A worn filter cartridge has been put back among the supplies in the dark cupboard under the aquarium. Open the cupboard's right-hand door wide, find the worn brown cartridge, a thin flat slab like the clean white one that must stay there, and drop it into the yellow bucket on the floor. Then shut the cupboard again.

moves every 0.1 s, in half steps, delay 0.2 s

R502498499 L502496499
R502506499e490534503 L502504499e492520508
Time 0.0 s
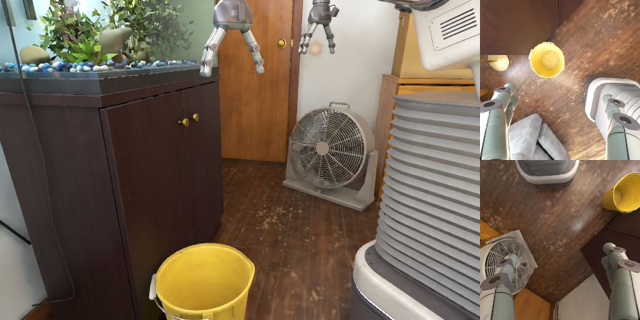C519 R570492536500600500414500449126t500425646i512574647m488574647e663445560 L495504431500600500586500550126t500575645i512426647m488426647e535467349

R502526501e482588511 L502522501e491562519
R501548502498500499500e473632516 L501542502498500499500e491596527
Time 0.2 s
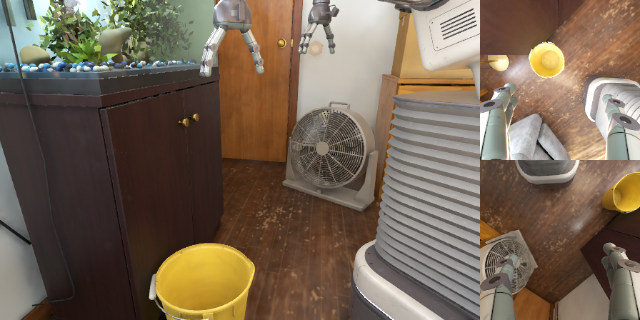C519 R570492536500600500414500449126t500425646i512574647m488574647e663447560 L495504431500600500586500550126t500575645i512426647m488426647e535468349

R501556504e469640515 L501550502e493606529
R500548500e470626512 L501546502e497600526
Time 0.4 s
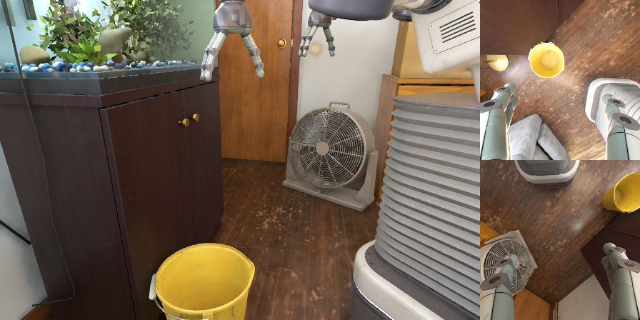C519 R570496536500600500414500450126t500425646i512574647m488574647e662453561 L495507431500600500586500551126t500575645i512426647m488426647e535473350

R503536497e470612510 L503538497e499584521
R505516495502500501500e467592509 L505522495502500501500e498562515
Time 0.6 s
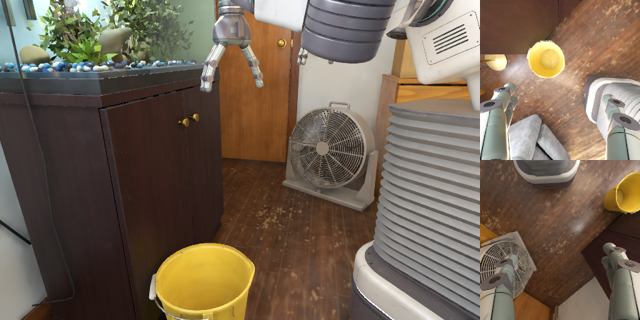C519 R569503537501600498414500450126t500425646i512574647m488574647e659468563 L495513432501600499586500550126t500575645i512426647m488426647e535484353

R507498494e477550506 L505504495e498532509
R505490495502500501500 L503494497
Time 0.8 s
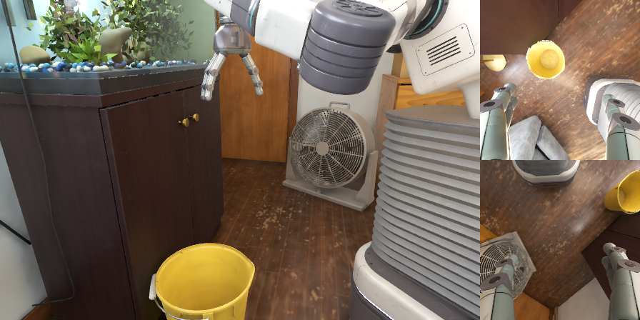C519 R570507537500600499414500450126t500425646i512574647m488574647e655484565 L495518432501600499586500551126t500575645i512426647m488426647e536497356

hold
L504498499
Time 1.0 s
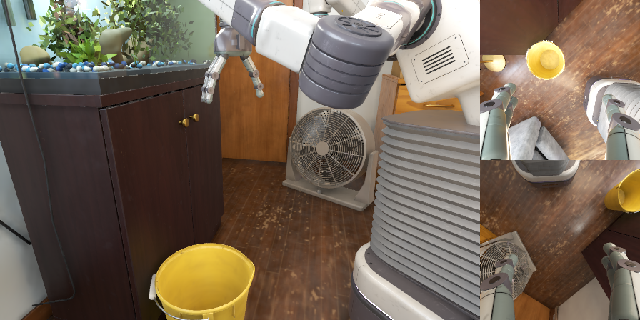C519 R570506537500600499414500450126t500425646i512574647m488574647e653487566 L495518432500600500586500550126t500575645i512426647m488426647e536499356

R502504501
Rt500502500i500498500m500498500 Lt500498500i500502500m500502500
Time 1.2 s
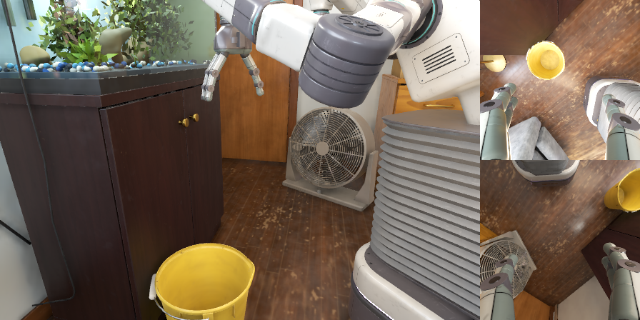C519 R570505536500600500414500450126t500425646i512574647m488574647e653486565 L495517431500600500586500550126t500575645i512426647m488426647e536498356

R501500502499500502500t500508500i500492500m500492500 L498500515502500501500t500492500i500508500m500508500e488484503
R500500500497500505500t500512500i500488500m500488500e507492504 L492500533506498500500t500488500i500512500m500512500e479468506
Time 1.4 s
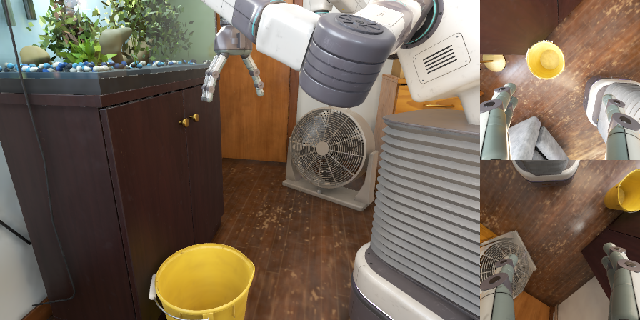C519 R570506536500600500414500450126t500425646i512574647m488574647e654486565 L495518431500600500586500550126t500575645i512426647m488426647e536498356

R501504502496500507500t500511500i500489500m500489500e517490510 L484506564514494498500t500489500i500511500m500511500e464450512
R499508502494500510500t500508499i500489499m500489499e522496513 L478512587520492497500t500491500i500511500m500511500e454458523
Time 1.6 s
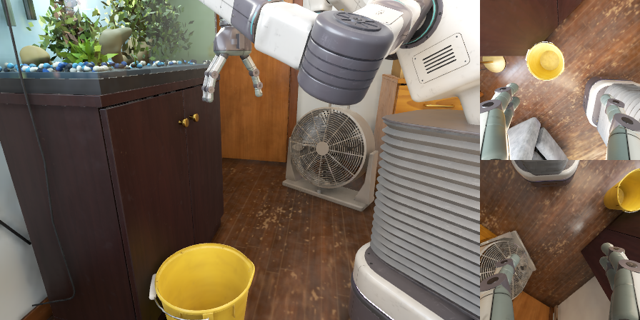C519 R570506536499600499414499450121t500430646i512568647m488568647e654486565 L494518434500600501586499551122t500570646i512431647m488431647e535497356

R495510503492502515500t500507500i500489500m500489500e528498513 L475516600526490495500t500493500i500511500m500511500e451478532
R493510506490502517500t500505500i500489500m500489500e535496515 L474516604531490494500t500495500i500511500m500511500e456490535
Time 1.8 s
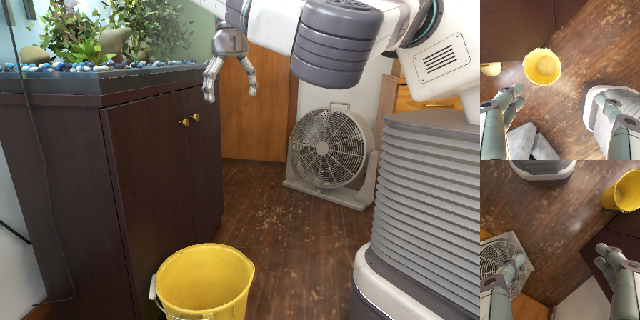C519 R569507537496600498414496450106t500438646i512561647m488561647e656484567 L492519441501600507585496553107t500563646i512439647m488439647e532492357

R495512505491502519500t500506500i500488500m500488500e537506515 L476518602536488494500t500495500i500511500m500511500e465500530
R495514503491502519500t500507500i500489500m500489500 L479520593536484494500t500494500i500511500m500511500e476510525
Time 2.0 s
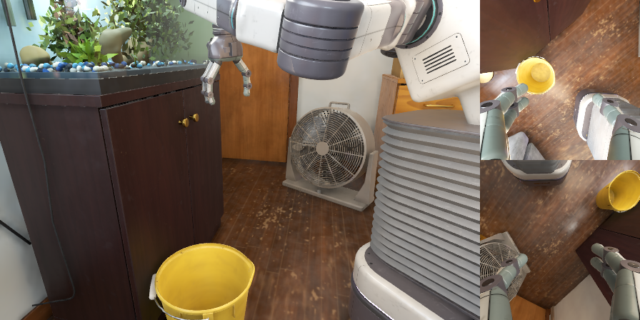C519 R568508537489599494414488451093t500442646i512553647m488553647e661484569 L489522455504598519582486555093t500558646i512447647m488447647e525489362

R495514503491502519500t500508500i500489500m500489500 L481520584538482494500t500492500i500511500m500511500e486512516
R495510505491500519500t500509500i500488500m500488500 L485518575538484494500t500491500i500512500m500512500e494510508
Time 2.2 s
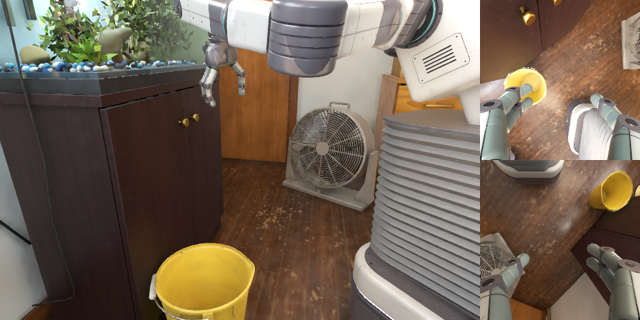C519 R567510538484598492414482452086t500445646i512547647m488547647e663484570 L487524463505596527580480557087t500556646i512452647m488452647e524489363

R495516505489500520500t500509500i500495500m500495500 L488520563538482494500t500491500i500510500m500510500e501510502
R493512506489502520500t500509500i500495500m500495500 L490514556538482494500t500491500i500505500m500505500e506514498
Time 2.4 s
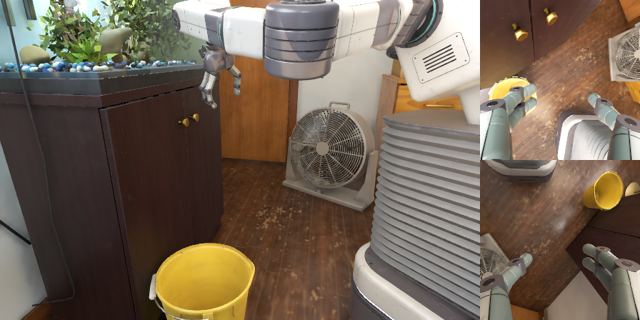C519 R566511538477597489416475453075t500449646i512541647m488541647e666487570 L485526472505592540576470558076t500551646i512458647m488458647e522491365

R495514503491502519500t500509500i500496500m500496500 L492518546537482492500t500492500i500504500m500504500
R493510504491500519500t500510500e523546494 L493516541538480494500t500491500
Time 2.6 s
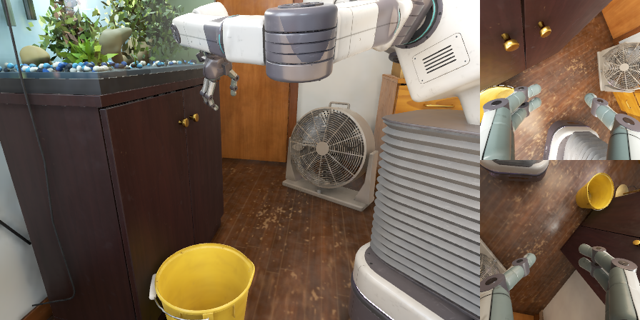C519 R565513539469594484418465455063t500456646i512537647m488537647e671493571 L484528480504584554570459558062t500544646i512465647m488465647e523493365

R493514504491502519500t500505499i500494499m500494499e523552492 L495518535536478494500t500498499i500503499m500503499
R493516504491502519500t500501500i500499500m500499500 L498518532535478493500t500490498i500509498m500509498
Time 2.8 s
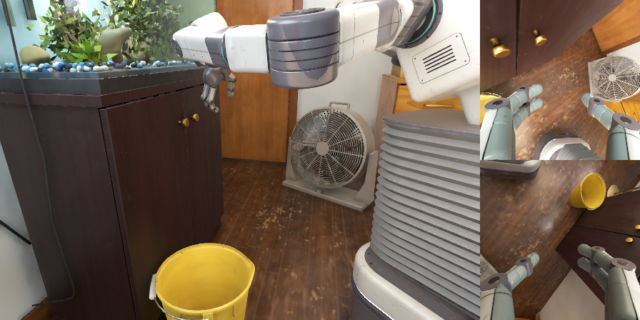C519 R564514539464592482420460456057t500460646i512535647m488535647e672494571 L483530484504578562566451557058t500541646i512466647m488466647e523494364

R495514505491502519500t500502500 L499516527535478493500t500497500i500500499m500500499
R495514505491502519500 L500516525533478493500t500492499i500504500m500504500
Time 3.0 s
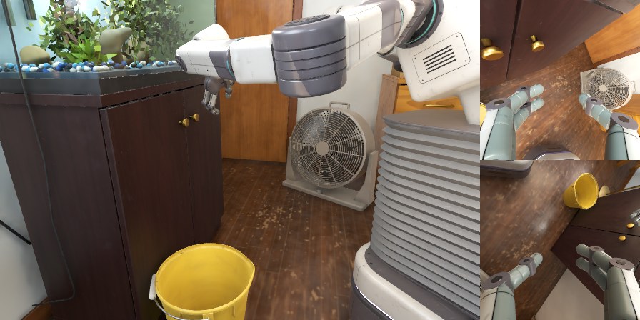C519 R563516539458588479422453458051t500464645i512532646m488532646e675499570 L482532488500570571560443556053t500538646i512468646m488468646e526497363

R495514503491500519500 L501514520532478496500t500501501i500496501m500496501
R493514506491500519500 L502516516531476494500
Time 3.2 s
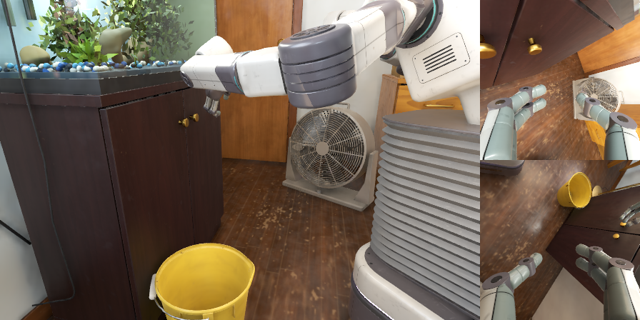C519 R562518540450583476427445460050t500465646i512532647m488532647e680505569 L481534492495558581552433552046t500533645i512470646m488470646e530502361

R493514506489502520500 L504516514533474493500
R493514506489502520500 L504514514531474494500t500501500
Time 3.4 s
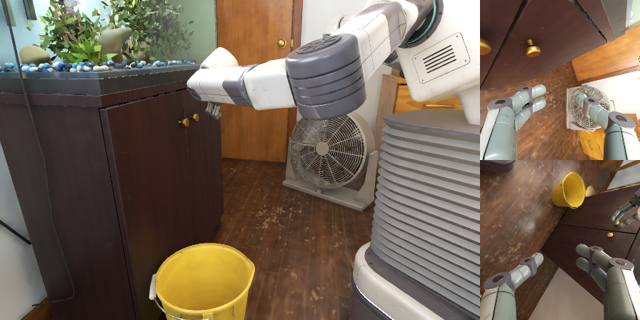C519 R561519541447580474429440462050t500466646i512533647m488533647e681506569 L481535493491552585548428549046t500532645i512470646m488470646e532504361

R495514503491502519500 L505512509529474494500
R493514504491502519500 L504512507529472492500
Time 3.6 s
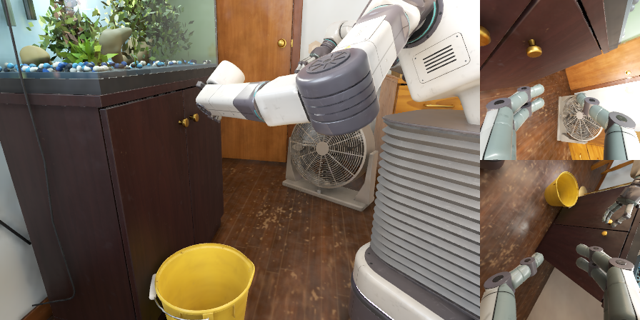C519 R560521541441575471433434465050t500466646i512533647m488533647e684510568 L481537495484542589542421545049t500534646i512468647m488468647e536509360

R493514504491502519500 L506510507527472493500
R493514504491500519500 L506510507527470493500
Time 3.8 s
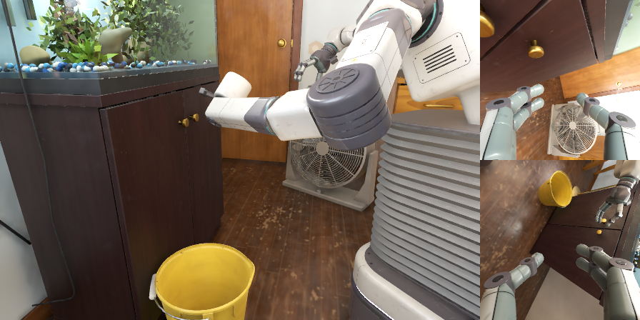C519 R559523542435569468439427468050t500466646i512533647m488533647e688515566 L481539496474531591533414539049t500534646i512467647m488467647e543518361

R495514503490500517500 L505510503525470493500
R493516504489502520500 L505510503523468492500
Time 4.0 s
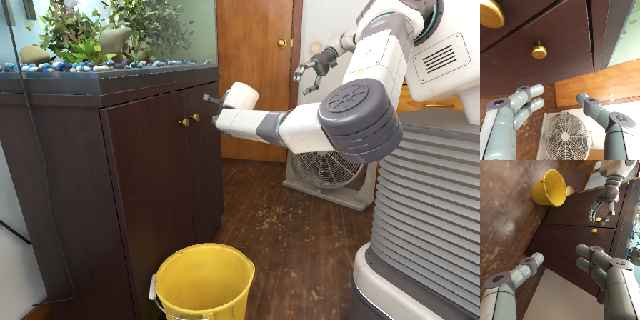C519 R558524542430563466444422471050t500466646i512533647m488533647e690518564 L481540497465523591527410533049t500534646i512467647m488467647e548523362

R493514504489502520500 L503506503523466492500e484494502
R493514506491502519500 L502506501521466492500
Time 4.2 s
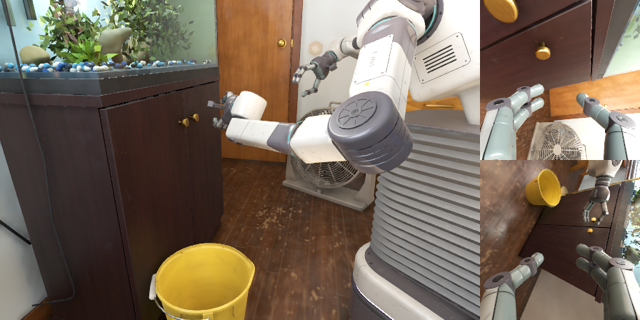C519 R557526543427559465448419473050t500466646i512533647m488533647e691520563 L481541497458518589522407529049t500534646i512467647m488467647e551526362

R493514506491502519500 L502506499518466491500
R493514504491502519500 L502502501516466491500
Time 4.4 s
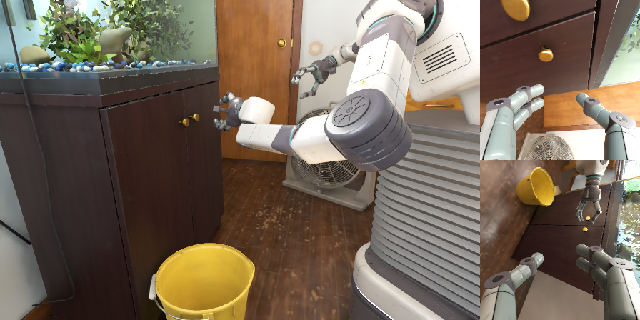C519 R556528543422551463455414477050t500466646i512533647m488533647e694525560 L481542498445512583515404523049t500534646i512467647m488467647e549525362

R493514504491502519500 L502502501514464490500
R492516502491502519500 L501502502513462488500
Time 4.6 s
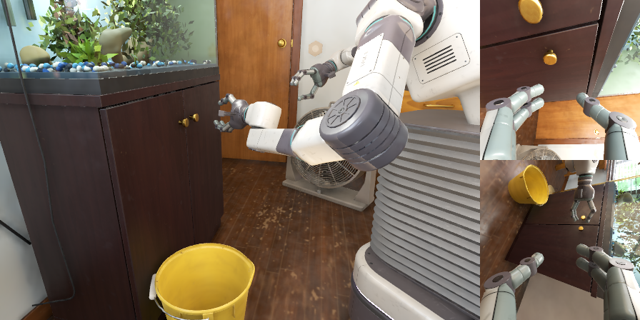C519 R555529544419545462459411480050t500466646i512533647m488533647e695526559 L481542498438509578510402520049t500534646i512467647m488467647e548525363

R493516504491500519500 L499498504511462489500
R493514504490500517500 L499496504509462489500
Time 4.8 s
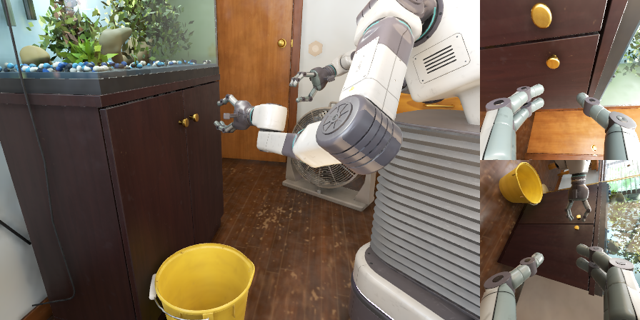C519 R554531544416537461467407484050t500466646i512533647m488533647e697530556 L481543498427509567502401515049t500534646i512467647m488467647e548530367

R495510503490502517500 L497496505507462488500
R496510501493502514500 L498494507505466486500
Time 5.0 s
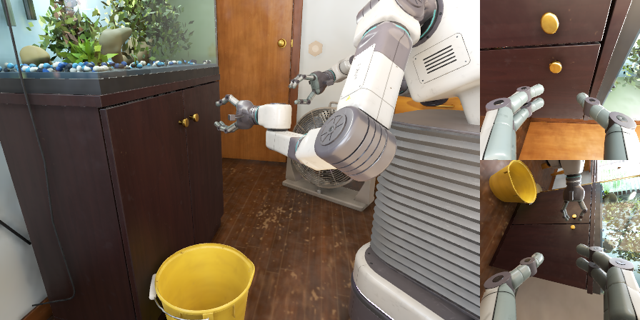C519 R553532545414532460472405486050t500466646i512533647m488533647e697532555 L480543498420509560498401512049t500534646i512467647m488467647e548532370

R496506501495500512500 L498492507503474489500
R498502501496500507500 L499494504502480493500
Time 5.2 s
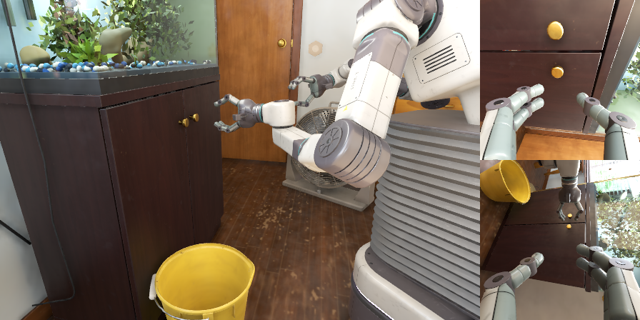C519 R552534545412525460477403490050t500466646i512533647m488533647e698534553 L480543498414512549492401509049t500534646i512467647m488467647e550539376

R500500500
R501498498 L502496499499496498500
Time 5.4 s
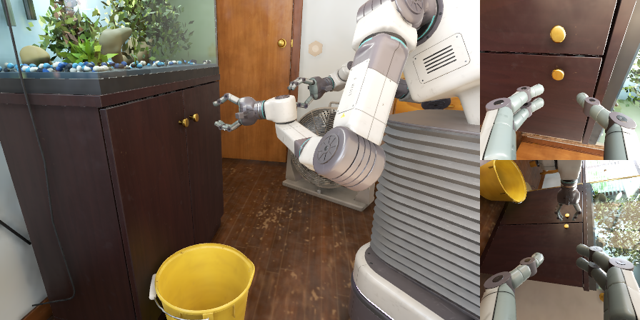C519 R551535545411521459481402492050t500466646i512533647m488533647e698536551 L479543499410515541487401507049t500534646i512467647m488467647e551543381

hold
hold
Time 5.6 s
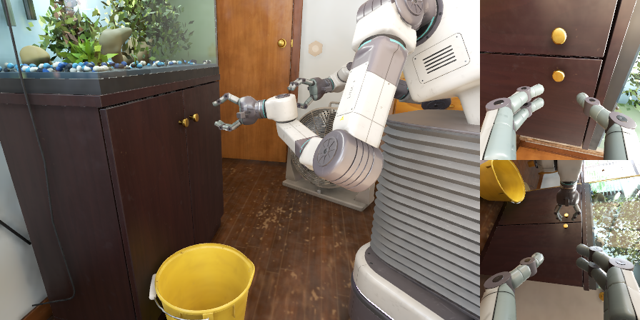C519 R551535546411521459481402492050t500466646i512533647m488533647e697536551 L479543499409516539486401507049t500534646i512467647m488467647e551546385

hold
hold
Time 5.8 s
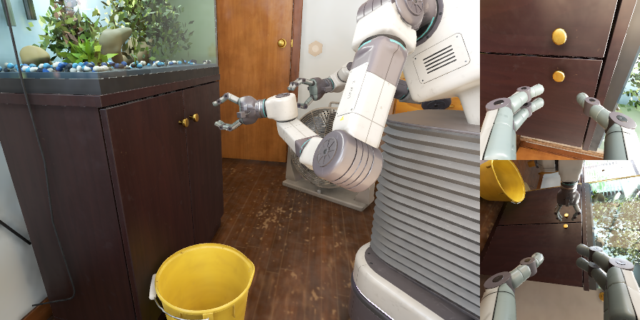C519 R551535545411521459481402492050t500466646i512533647m488533647e698536551 L479543499409516538486401507049t500534646i512467647m488467647e551546385

R502494499 L501494498
R503494497 L501492498
R503494497
hold
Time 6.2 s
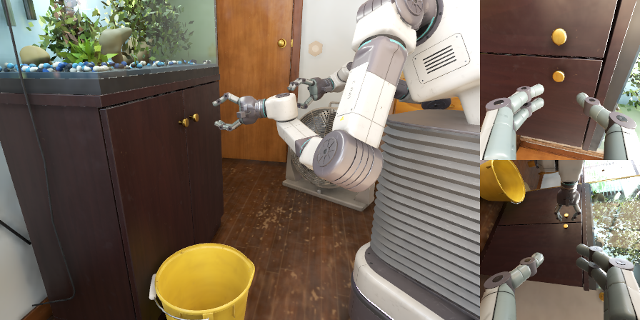C519 R551535545411521459481402492050t500466646i512533647m488533647e698536551 L479543499409516538486401507049t500534646i512467647m488467647e551546385

hold
L486500502t500499500i500501500m500501500
L468504504502500501500t500494499i500504500m500504500
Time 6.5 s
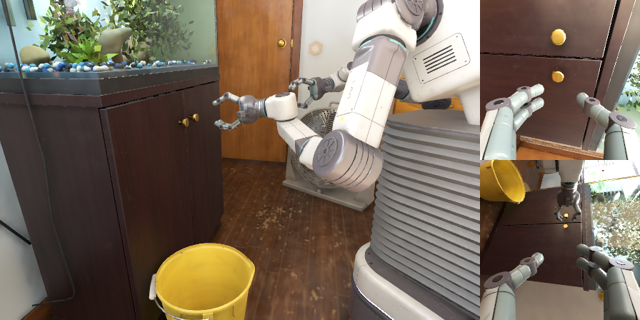C519 R552534545411521459481402492050t500466646i512533647m488533647e698536551 L479542499409516538486401507049t500534646i512467647m488467647e551546385

L444508509t500498500i500502500m500502500
L431512512t500494499i500505499m500505499
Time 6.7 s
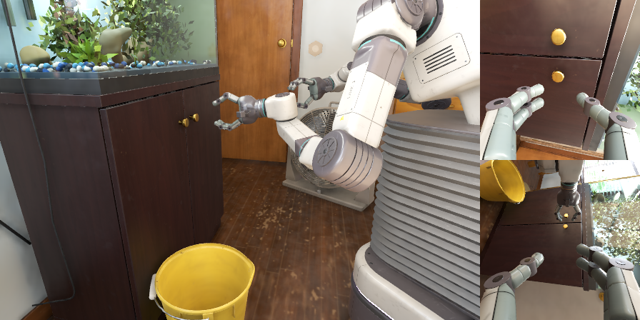C519 R552534545411521459481402492050t500466646i512533647m488533647e698536551 L478543499409516539486401507049t500534646i512467647m488467647e551546385

L429512513t500501500i500499500m500499500
L442508514t500498500i500502500m500502500
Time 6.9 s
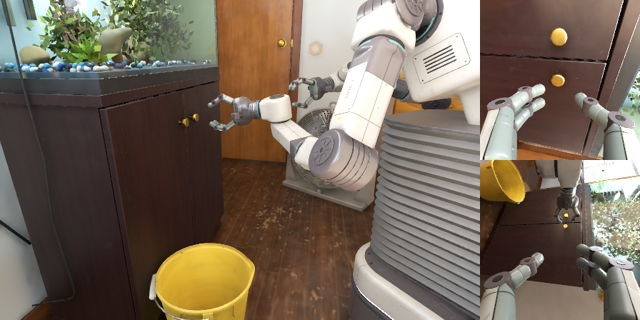C519 R552534545411521459481402492050t500466646i512533647m488533647e698536551 L473544500409515539486401506044t500531645i512470647m488470647e549545386

L461504510t500494501i500507501m500507501
L479500508t500489500i500511500m500511500
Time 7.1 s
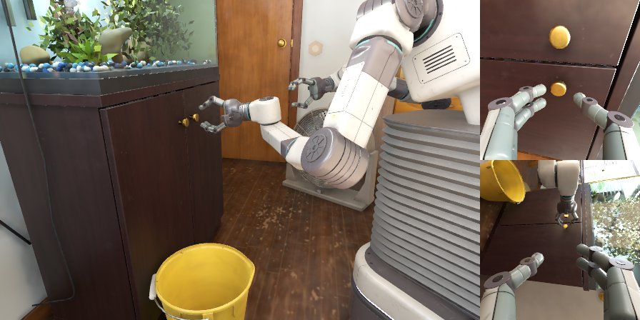C519 R551535545411521459481402492050t500466646i512533647m488533647e698536551 L465546502409515538486401506041t500529645i512471646m488471646e546545389

L490498503t500488500i500512500m500512500
Lt500497499i500502499m500502499
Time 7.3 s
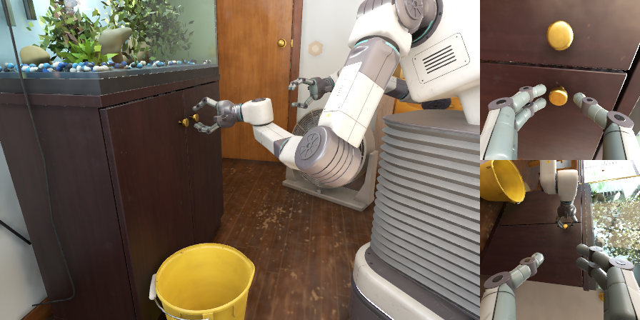C519 R551534545411521459481402492050t500466646i512533647m488533647e698536551 L460546503409515539486401506039t500528645i512472647m488472647e543545391

L502496499t500491497i500507498m500507498
Lt500483493i500513495m500514495
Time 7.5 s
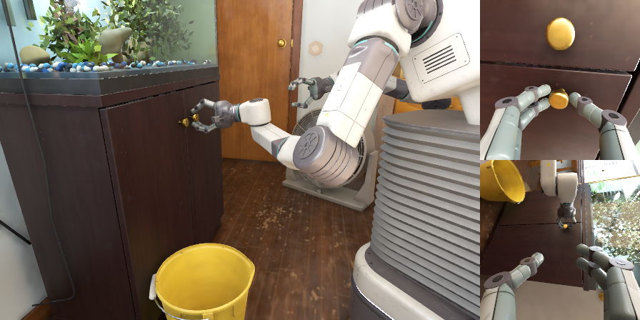C519 R552534545411521459481402492050t500466646i512533647m488533647e698536551 L459547504409515539486401506024t500521645i512480647m488479647e543545392

Lt500478490i500517493m500518493
Lt500480491i500515495
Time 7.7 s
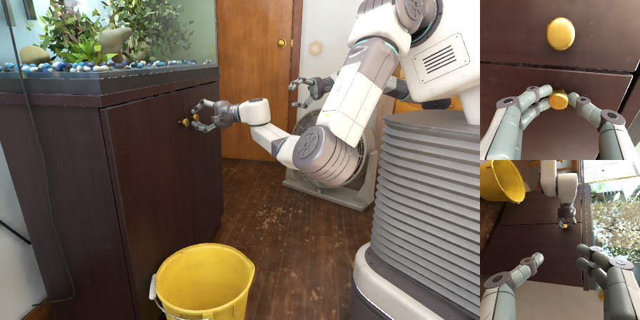C519 R552534545411521459481402492050t500466646i512533647m488533647e698536551 L459547504409515539486401506021t500519645i512481646m488480646e543545392

Lt500480491i500515495m500518494
Lm500518494
L512496499t500480491i500513495
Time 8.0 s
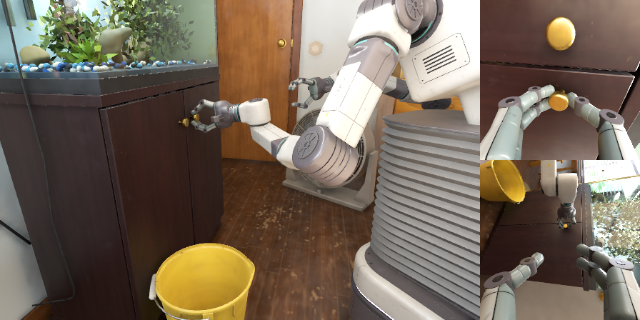C519 R551535545411521459481402492050t500466646i512533647m488533647e698536551 L458547504409515539486401506017t500517644i512485645m488481646e543545392

L522496496500496500500
L538496496500492500500
L555496496501488502500
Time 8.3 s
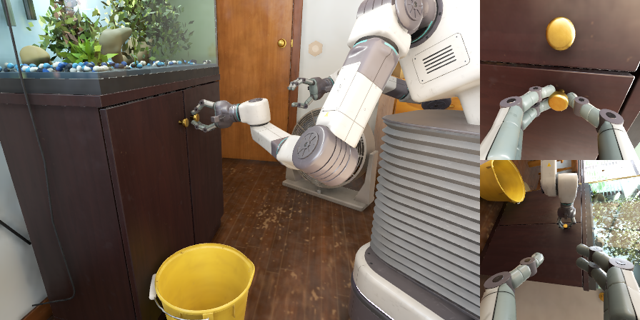C519 R551534545411521459481402492050t500466646i512533647m488533647e698536551 L459547504409515539486401506017t500517644i512485645m488481646e543545392

L574496497501482502500t500480491m500519493
L587500499500478500500t500484493i500511496m500521492
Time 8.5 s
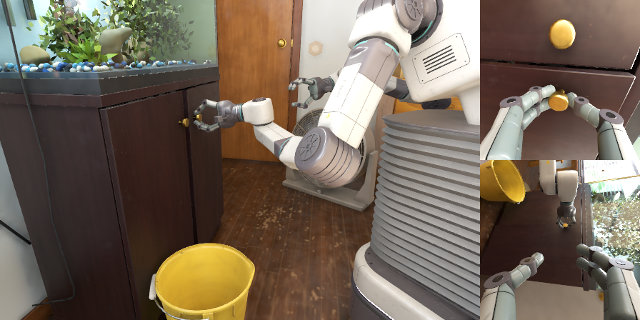C519 R552534545411521459481402492050t500466646i512533647m488533647e698536551 L463547503408515535485401505013t500514643i512487645m488482646e546547393

L596500503500476500500
L595500507500478500500
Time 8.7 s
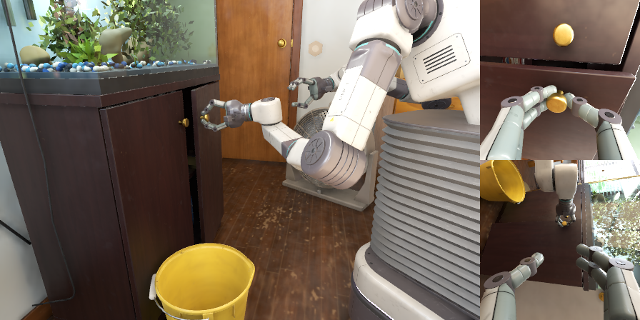C519 R552534545411521459481402492050t500466646i512533647m488533647e698536551 L469546503406515531486401504011t500513642i512487645m488481646e548549394

L597500513501478498500
L590500517501478498500
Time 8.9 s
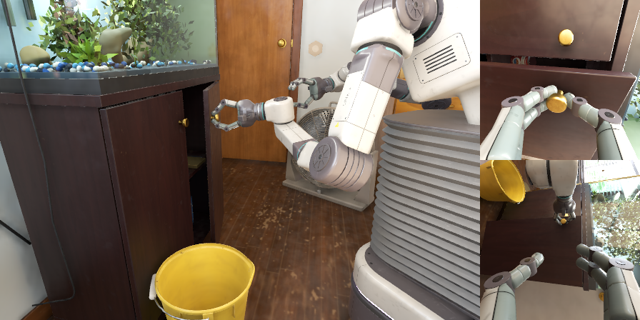C519 R552535545411521459481402492050t500466646i512533647m488533647e698536551 L481546503403514521486401503011t500513642i512488644m488482646e557555400

L570500514499484498500t500485494i500509497m500522491
L549500512499490498500t500488495i500507497m500517493
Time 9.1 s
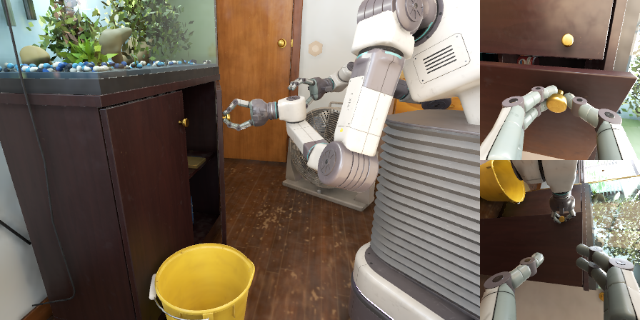C519 R552535545411521459481402492050t500466646i512533647m488533647e698536551 L488546504402514515486401501011t500513642i512489644m488482647e560556404

L526500503t500496498i500502499m500506498
L510500499500500500500t500501500i500499500m500499500
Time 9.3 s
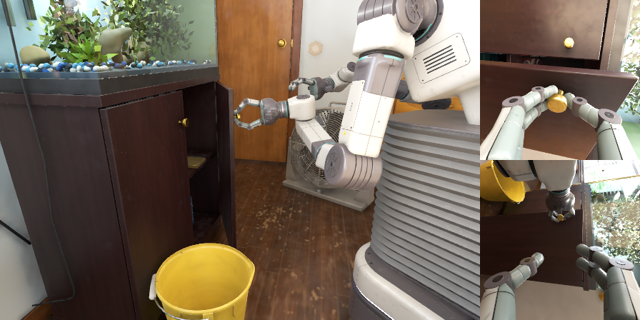C519 R552534545411521459481402492050t500466646i512533647m488533647e698536551 L496546505401515508485401500011t500513643i512489644m488482647e565559409

Lt500501500i500498500m500499500
Lt500502500i500497500m500498499
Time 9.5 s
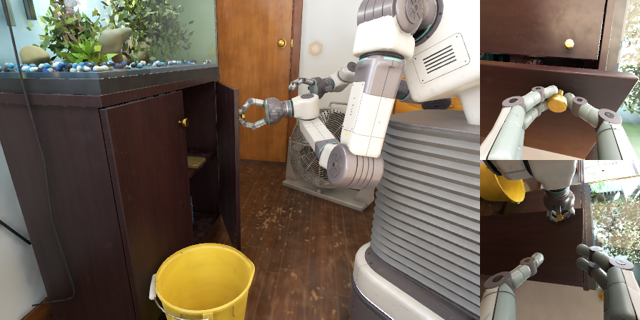C519 R552534545411521459481402492050t500466646i512533647m488533647e698536551 L499546506401515506485401500011t500513642i512489644m488481647e567559412

Lt500502500i500497500m500498499
Lt500507501i500492501m500495499
